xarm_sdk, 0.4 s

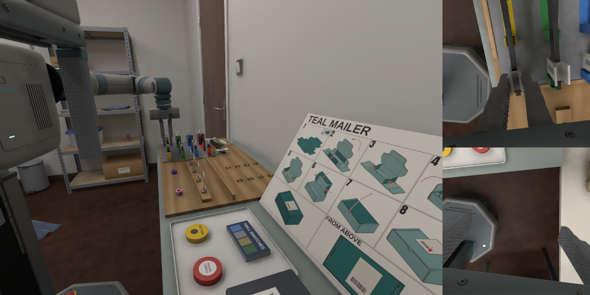R 457 -392 277, 0 0 -100, 0 -100 0, 128. L 408 375 91, 0 0 -100, 97 24 0, 19. Base. Camera 612 -589 352, 5 96 -29, 100 -6 -3
right.set_servo_cartesian([456.5, -392.2, 276.8, -179.9, 0.1, 0.0])
right.set_gripper_position(850)
left.set_servo_cartesian([408.2, 375.0, 91.2, 179.9, 0.0, 103.8])
left.set_gripper_position(128)
base.move(0.0, 0.0, 0.0)

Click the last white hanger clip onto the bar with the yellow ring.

right.set_servo_cartesian([456.0, -392.9, 276.9, -179.9, 0.2, 0.0])
left.set_servo_cartesian([406.2, 376.7, 71.4, 179.8, 0.1, 103.9])
left.set_gripper_position(2)
base.move(0.0, -0.1, 0.0)
